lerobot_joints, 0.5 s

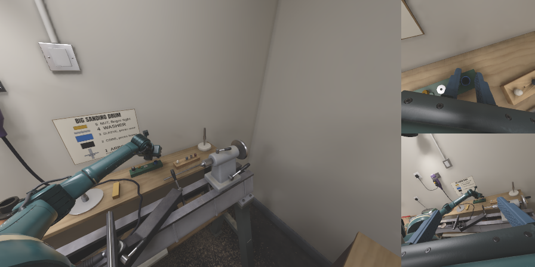R joints 78 43 1 120 -70 88 28, 313 -166 543, 38 90 -20, 89 -41 -18, 110. L joints 47 52 -39 77 -140 65 34, 628 468 72, 59 22 -77, 33 -94 -2, 28. Torso joints 502. Base. Head 18 26. Camera 117 29 512, 86 28 -43, 31 -95 0
{"right_j1.pos": 78.1, "right_j2.pos": 42.6, "right_j3.pos": 1.2, "right_j4.pos": 119.7, "right_j5.pos": -70.1, "right_j6.pos": 88.4, "right_j7.pos": 28.1, "right_grip.pos": 100, "left_j1.pos": 47.4, "left_j2.pos": 51.8, "left_j3.pos": -39.1, "left_j4.pos": 76.8, "left_j5.pos": -139.7, "left_j6.pos": 64.6, "left_j7.pos": 34.0, "left_grip.pos": 25, "t1.pos": 502.4, "forward.pos": 0.0, "left.pos": 0.0, "turn_left.pos": 0.0, "pan.pos": 18.2, "tilt.pos": 25.7}

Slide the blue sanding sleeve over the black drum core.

{"right_j1.pos": 78.1, "right_j2.pos": 42.5, "right_j3.pos": 1.2, "right_j4.pos": 119.7, "right_j5.pos": -70.2, "right_j6.pos": 88.4, "right_j7.pos": 28.1, "right_grip.pos": 100, "left_j1.pos": 45.8, "left_j2.pos": 51.7, "left_j3.pos": -39.3, "left_j4.pos": 76.7, "left_j5.pos": -140.7, "left_j6.pos": 62.6, "left_j7.pos": 34.9, "left_grip.pos": 25, "t1.pos": 502.4, "forward.pos": -0.2, "left.pos": 0.1, "turn_left.pos": 0.0, "pan.pos": 18.1, "tilt.pos": 25.6}
